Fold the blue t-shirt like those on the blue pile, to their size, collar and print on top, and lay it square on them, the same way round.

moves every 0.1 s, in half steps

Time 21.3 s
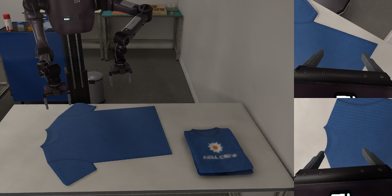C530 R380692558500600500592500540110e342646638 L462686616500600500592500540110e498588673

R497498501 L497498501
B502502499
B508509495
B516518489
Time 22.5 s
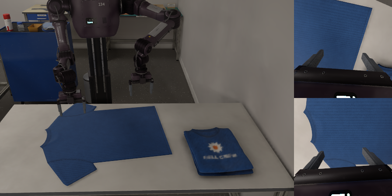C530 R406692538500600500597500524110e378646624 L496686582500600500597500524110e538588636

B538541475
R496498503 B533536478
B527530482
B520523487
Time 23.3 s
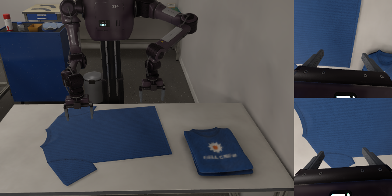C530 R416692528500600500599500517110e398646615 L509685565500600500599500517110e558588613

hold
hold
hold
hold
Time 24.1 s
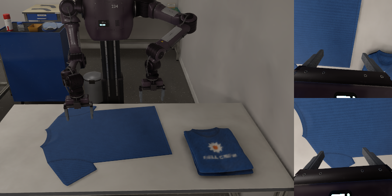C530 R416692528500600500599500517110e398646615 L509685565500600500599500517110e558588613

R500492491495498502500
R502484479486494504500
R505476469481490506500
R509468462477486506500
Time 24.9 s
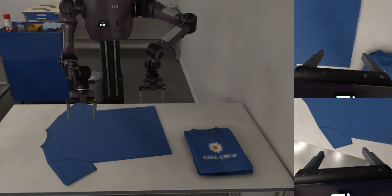C530 R424678512496593465591518538110e387645609 L509686565500600500599500517110e558588613

R553456481468462505500e446480466
R559462496470456504500e443476467
R565466515472452505500e441470466
R566472533477450506500e439466465
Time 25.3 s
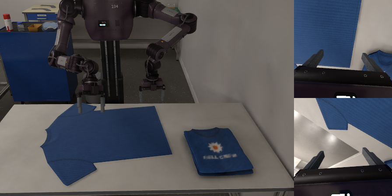C530 R438671513507583445572534560110e374640602 L509686565500600500599500517110e558588613

R561480551482448508500e443460462
R551490569487446511500e445452463
R536502585493448512500e446448466
R516514600499450515500e446444469
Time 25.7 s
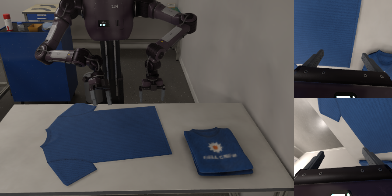C530 R448670529522580444540545580110e360630595 L509686565500600500599500517110e558588613

R494528608506452519500e450442471
R469538615512456520500e451442478
R447546619518464521500e451444485
R428548620522470523500e453444490
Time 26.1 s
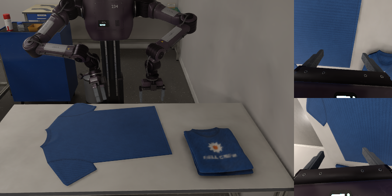C530 R440679554524588460507540591110e348617591 L509686565500600500599500517110e558588613

R416544618524474522500e456446497
R408538616526480523500e461452501
R406532611526484523500e466456504
R411522602525488521500e467460507
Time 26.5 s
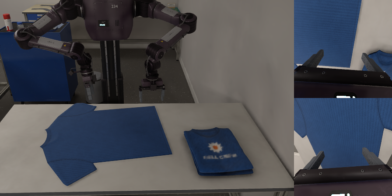C530 R420687579513597480488521597110e339606592 L509685565500600500599500517110e558588613

R417514591524492518500e472464510
R427508581521496516500e477470508
R440504570518498512500e484476509
R454500555515498510500e488482505
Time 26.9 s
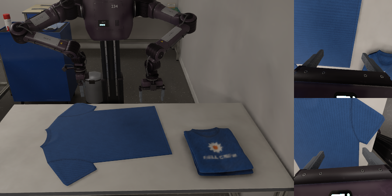C530 R405689596503600496484505599110e332599595 L509685565500600500599500517110e558588613

R467498539511498508500e493488501
R482498524e497494501
R492498511504500502500
hold
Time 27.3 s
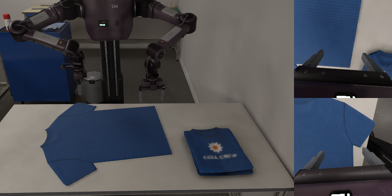C530 R402688600500600500483500599110e331597596 L509686565500600500599500517110e557588613

hold
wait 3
R500500504
hold
R501498503
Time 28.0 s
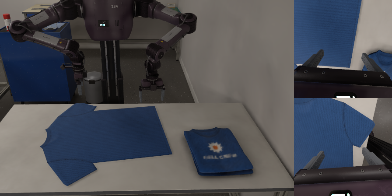C530 R402689600500600500483500599110e331597596 L509686565500600500599500517110e558588613

hold
hold
R499502502 L499502502
R499510502e501512498 L499510502e497512496
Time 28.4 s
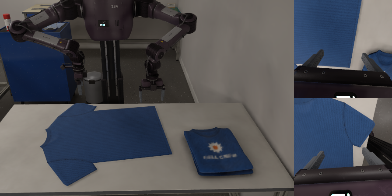C530 R402689600500600500483500599110e331597596 L509686565500600500599500517110e557588613

R499524502e502526496 L501524503e497526496
R501538503e502540496 L501538503e498540499
R501548503e503546499 L501548503e496548498
R499554502e502548501 L501552503e495550497
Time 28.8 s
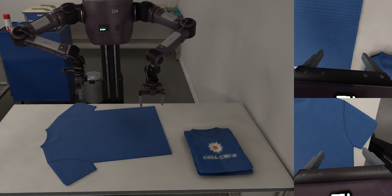C530 R402697600500600500483500599110e331605596 L509694565500600500599500517110e557596613

R499548502e503546499 L499548502e496546495
R501544503e501544498 L499544502e497544496
R501542503e501544498 L499540502e498544499
R499542502e501544498 L501540503e498544499
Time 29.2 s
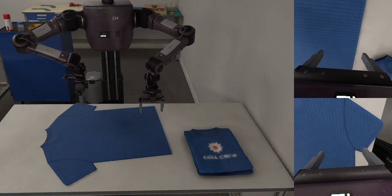C530 R402708600500600500483500599110e331615596 L509705565500600500599500517110e557606612

R501542503e501544498 L501542503e496544498
R501540503e501542498 L499540502e497544496
R499532502e502538496 L499532502e499540497
R499518502e501526498 L501518503e501526498
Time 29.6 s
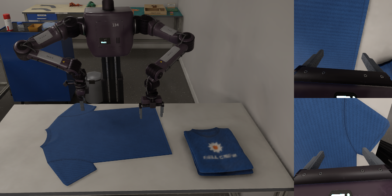C530 R402717600500600500483500599110e331624596 L509714565500600500599500517110e557616613

hold
L499498502
hold
hold
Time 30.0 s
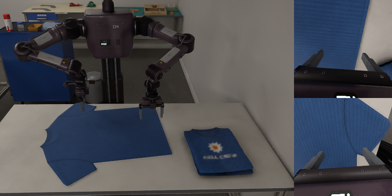C530 R402717600500600500483500599110e331626596 L509714565500600500599500517110e557617613

hold
R500500504 L501502507500504500500
R499502506500500500497 L501502512500508500497
R498502508 L502502517500510500500
R499502511499500502494 L500504521500514500494
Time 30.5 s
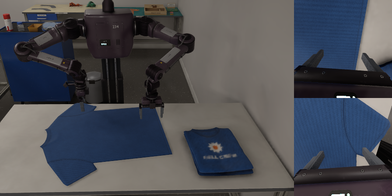C530 R402718601500600501483499599110e331626596 L509715567500600500599500512107e558617614

R500504513 L501506523500516500500
R497506514498500499496 L502506526500518500496
R496506516 L501508532500522500500
R497506519500500500495 L501508537500526500495
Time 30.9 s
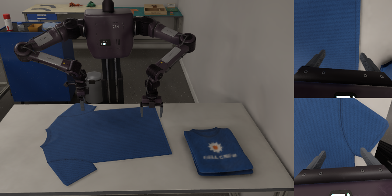C530 R401719604500600500483500599100e330626597 L509716572500600500600500497100e560617616

R498508520 L502508538500528500500
R498508520500500500495 L501510539500528500495
R496510520 L501512544500530500500
R495510522500500500495 L502512547500532500495
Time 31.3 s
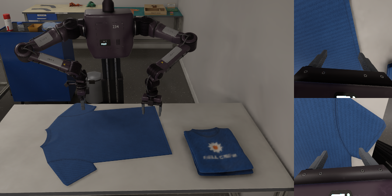C530 R400721608500600500483500599090e330628598 L510719581500600500597500475090e563617621

R497510523 L502510547500534500500
R496510525500500500494 L502512547499534502494
R497510523 L503514549500536500500e514496521
R496510525500500500495 L502512551500536500494e510496519
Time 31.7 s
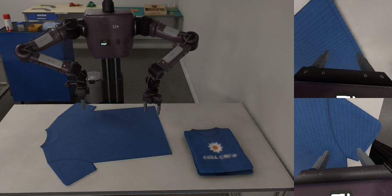C530 R400723613500600500483500599079e329629600 L511722591500600500587500450079e566617626

R494510524 L502512551500536500500e511498522
R494510524500500500494 L502512551500536500495
R496510525 L502512551500536500500
R496510525500500500495 L503512549500536500495
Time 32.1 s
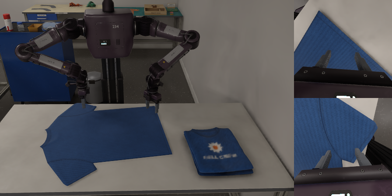C530 R399726618499600500483500599068e328630602 L511725602500600500569500428068e568617631

R497510523 L502512547500534500500
R496510520498500499496 L500512546500532500495
R496510520 L501512544500530500500
R496508520500500500496 L500510541500530500496
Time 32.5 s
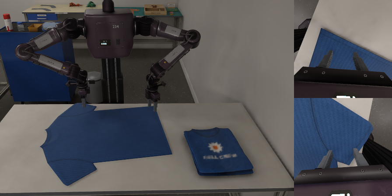C530 R398728623500600499483501599059e327630605 L512727612500600500549500413058e570618637

R496508520 L502508538500528500500
R498508517500500500497 L502510535500526500497
R497506514 L501508532499522502500
R497504514500500500497 L501506528500520500500
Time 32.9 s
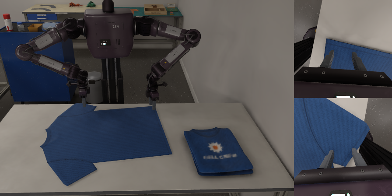C530 R397730626499600500483500599052e326631606 L512730620500600500530500405051e571618642

R497504514 L500506525500518500500
R498504512 L500504521500514500497
R498504508 L502504517500510500500
R499502506 L500502513500508500500
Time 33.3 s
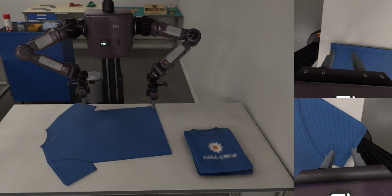C530 R397731628499600500483500599049e326631607 L512731624500600500519500402048e572618644

hold
hold
R499500502
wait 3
L501500503
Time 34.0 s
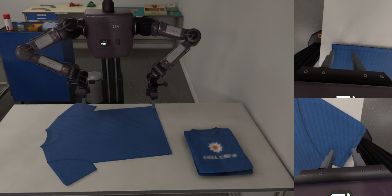C530 R397731629499600500483500599049e326631607 L512731625500600501517501402048e572618644

L500500504
hold
hold
hold
R499504502 L499502502
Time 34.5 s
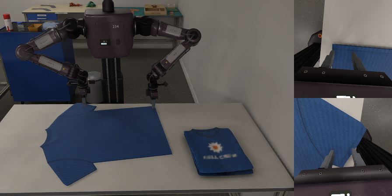C530 R397731629499600500483500599049e326631607 L512731625500600501517501402048e572618645

R499508502 L499506502
R501510503 L499510502
R499512502 L499512502
R499514502 L499514502
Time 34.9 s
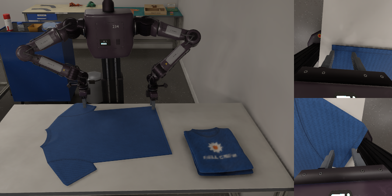C530 R397734629499600500483500599049e327632607 L512734625500600501517501402048e572619644

R499514502 L500514500
R498512504 L499510502
R498508504 L501506503
L501504503
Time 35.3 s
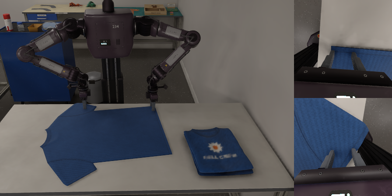C530 R397736629499600500483500599049e327633607 L512736625500600501517501402048e571620643

hold
R500500500
hold
hold
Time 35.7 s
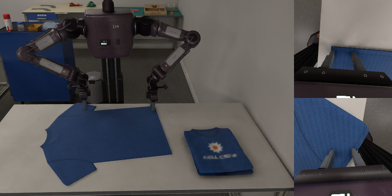C530 R397736629499600500483500599049e327633607 L512736626500600501517501402048e571620643

R499502502 L500502500
R499504502
R499502502500500500497 L499502502
R499500502500500500509
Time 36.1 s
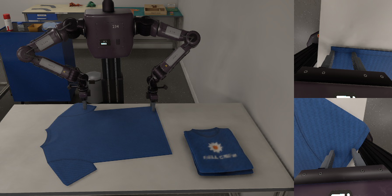C530 R397736629499600500483500599049e327633607 L512736625500600501517501402048e571620642

hold
R499502502498500499490
hold
R499500502500500500500
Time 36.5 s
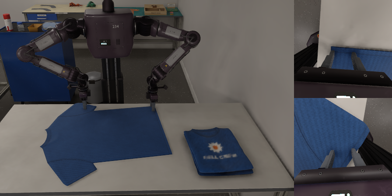C530 R397736629500600499483500599042e327633607 L512736625500600500517500402048e571620642

hold
R499500502500500500509
hold
hold
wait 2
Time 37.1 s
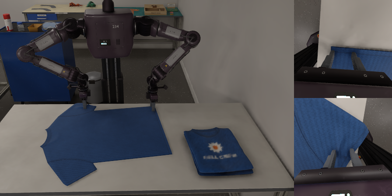C530 R397736629499600500483500599045e327633607 L512736625500600501517500402048e571620642

R497502501
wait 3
R499504502 L499502502
R499506502 L499504502
L499504502
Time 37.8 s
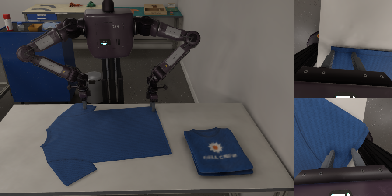C530 R397737629500600500483500599047e327633607 L512737625500600500517500402048e571620642

hold
L499504502500502500500
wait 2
R499506502500500500496 L499504502500500500495
hold
R497504501
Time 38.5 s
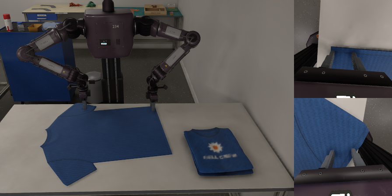C530 R397737629500600500483500599047e327633607 L512737625501600500517499401048e571620643

L499504502502500501500
hold
hold
R500504500500500500495 L501504503500500500495
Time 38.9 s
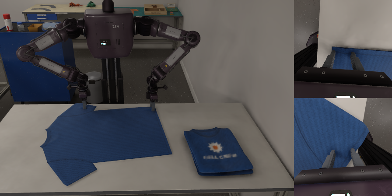C530 R397737629500600500483500599044e327633607 L512737625500600500517500401043e571620642

L499502502
R499504497498500499495 L500502500502500501495
R500504496 L501504498
R500504496499500502495 L502504496500500500495
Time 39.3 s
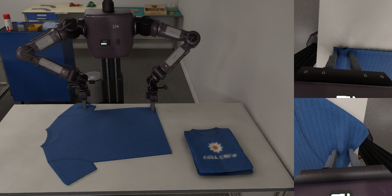C530 R397737628500600500483500599034e327632607 L512737625500600500517500401033e571620642

R501504494
R501504494500500500495 L502502496500500500495
R501504494 L503502495
R498504495498500499495 L502504496500500500496
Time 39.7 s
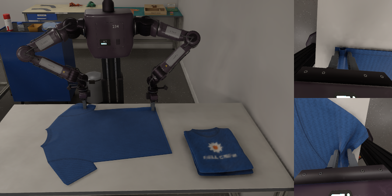C530 R397737627500600500483500598025e327633606 L512737624500600500517500401023e571620642

R500504496 L500504496
R500504496499500502495 L502502496501500498495
Re507504488 L501502494
R500504496500502500495 L501504494500500500495
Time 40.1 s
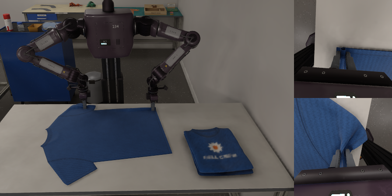C530 R397737626500600500483500598015e328633606 L513737623500600500517500401015e571621641

R499504493 L503504495
R498504495500500500497 L502502496500500500496
R500504496 L500504496
R500504496499500502495 L500504496
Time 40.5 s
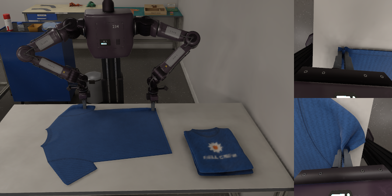C530 R397737625500600500483500599005e328633605 L513737622500600500517500401006e571621641

R500504496 L503504495
R500504496 L503504495
R501504494498500499500 L503504495
R501504494 L501504494
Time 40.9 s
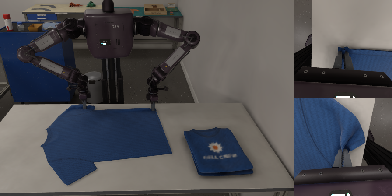C530 R398737624500600500483500599004e328633605 L513737621500600500517500401006e570621640

hold
hold
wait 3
R499498497 L502502501502500501500
R500494496500500500500 L503500499
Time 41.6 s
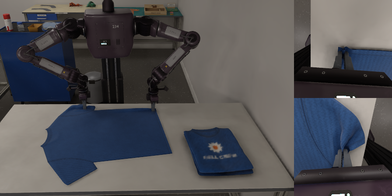C530 R398736624500600500483500599004e328633605 L513737620500600501517501401006e570621640

R500488496 L501498498504500500500
R500482496502500501500 L500496500504500500500
R500480496502500501500 L501494498504500500500
R503478495502500501500 L501492498506500501500
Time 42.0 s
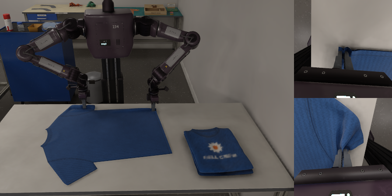C530 R398733622500600501483499599004e328632604 L513736620499600504517504401005e570620639

R502476492504500502500 L501492498506500501500
R502474488504500500500 L501492498506500501500
R503472486504500500500 L499490497509500500500
R501472485505500503500 L500488496509500500495
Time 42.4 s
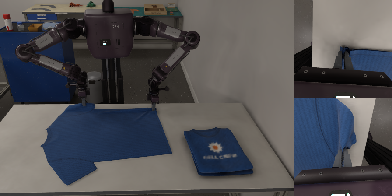C530 R399727619499600504483496599004e329630602 L513734619499600510517510402005e569620636

R502472479505500503500 L501488494508500502500
R503470477506500501500 L501490494510500503500
R504468475506500501500 L501490494511500501500
R505468471506500501500 L500488491511500501500
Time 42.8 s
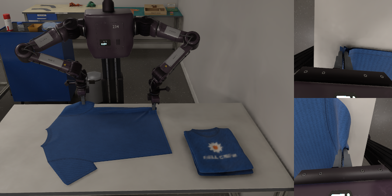C530 R399720614498600508483492598004e330628599 L514731617497598517517517403004e569619634

R506470467508500502500 L501488489511500501500
R507472463508500502500e517478468 L503490490512500502500
R507476458508500502500e517468464 L502490488512500502500
R509478457508500502500e518472467 L502490488512500502500
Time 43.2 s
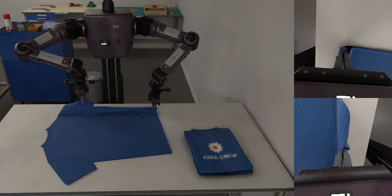C530 R401714605497599514484486598004e333624593 L514729614496597526516526405004e567619629

R508480456511500501500e521474470 L502490488512500502500
R509480455511500501500e522470468 L502490488512500502500
R508484452511500501500e525464466 L503492486512500502500
R509490455508500502500e527466467 L503494486511500501500
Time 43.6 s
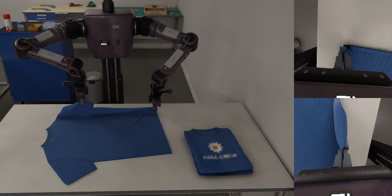C530 R403710594496597522484478596004e338617586 L515727611494593535516536408004e565619624

R506494472504500500500e518478480 L500496491506500501500
Re508494493
hold
hold
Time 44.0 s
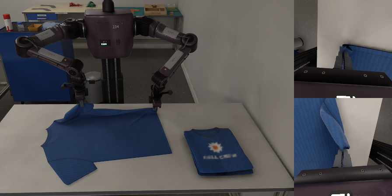C530 R403709591496597524484476596004e340614583 L515727609494592538516538409004e564619623

R499500502
hold
hold
hold
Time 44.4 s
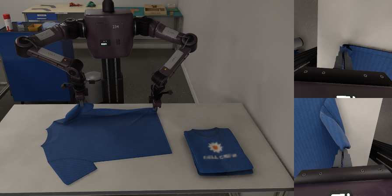C530 R403709590496597524484476596004e340614583 L515727609494592538516538409004e564619623

R499498502
hold
hold
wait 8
R501500498502500501500
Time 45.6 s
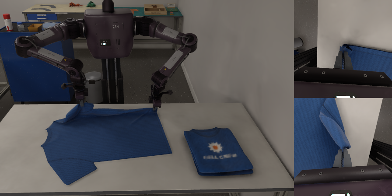C530 R403709590496597524484476596004e339614583 L515727609494592538516538409004e564619623

R504500480505500503500e516490484 L503498495506500501500
R506500460508500502500e530480473 L504498488511500501500
R509502450511500501500e537478470 L501498485512500502500
R509506450511500501500e542480468 L501498485512500502500e478498465
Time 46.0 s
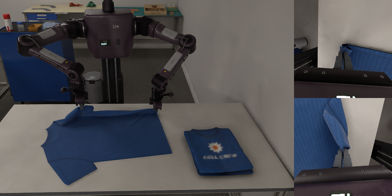C530 R405710581495595531484469594004e345611579 L515727607492589545515545412004e561620619

R509510455511500501500e547482468 L502498488512500502500e475496462
R507514458511500501500e550486470 L502500488512500502500e475498466
R506516460510500503500 L501502489512500502500
R507520463508500502500 L501504489512500502500
